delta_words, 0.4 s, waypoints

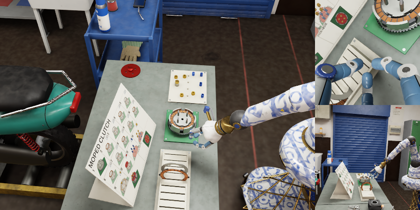R 143 1083 733, -57 79 23, 81 59 -1, 17, tips 0 -16 147, 14 8 146, -15 8 146. Base. Camera 1212, -1 76 65, 100 1 0

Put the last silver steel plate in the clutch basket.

R left 19 up 16 near 60 tipnear 24 cw 8 tipright 3 open 1t500500500i501500500m500500500 B500500500
